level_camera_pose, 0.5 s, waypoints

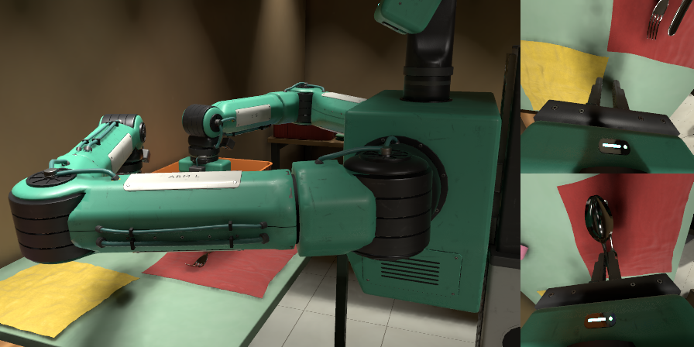R -128 381 1106, -1 100 0, 92 0 -38, 6. L -268 379 961, -1 100 0, 93 1 -37, 20. Base. Camera 489, 0 26 97, 100 1 0
R468595527499600500592500462006 L433595490499600500593501463020 B500500500

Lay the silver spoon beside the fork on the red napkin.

R468603526499600500593500462004
